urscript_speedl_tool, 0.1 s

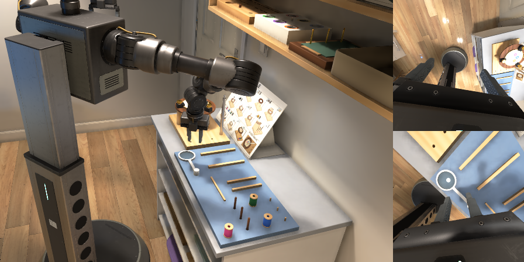R 30 782 1288, 4 98 18, 98 0 -22, 36. L -412 431 1725, 0 100 0, 99 0 -13, 110. Base. Camera 930, 2 50 87, 100 -5 0

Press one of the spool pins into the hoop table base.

speedl(in_tool([-0.178, 0.155, -0.008, -0.01, 0.12, 0.01]), a=5) # right
rq_move(173) # right
speedl(in_tool([0.000, 0.000, 0.000, 0.00, 0.00, 0.00]), a=5) # left
rq_move(0) # left
set_base([0.000, 0.000, 0.00])
